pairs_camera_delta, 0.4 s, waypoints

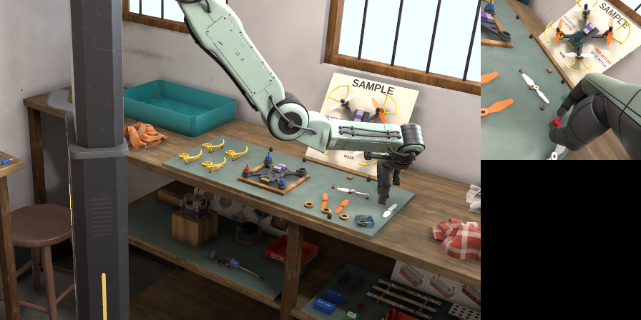R 409 98 1845, -5 89 45, 7 -45 89, 13, tips 20 33 148, 20 79 150, 8 52 89, -14 48 80. Base. Camera 838, 6 -92 -40

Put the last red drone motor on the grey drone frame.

position x=+0 y=+0 z=+0 grip=-6 thumb thumb_x=+0 thumb_y=+4 thumb_z=+0 index index_x=+1 index_y=-4 index_z=+0 middle middle_x=+0 middle_y=+0 middle_z=+0 ring ring_x=+0 ring_y=+0 ring_z=+0 | base forward=+0 left=+0 turn_left=+0.0
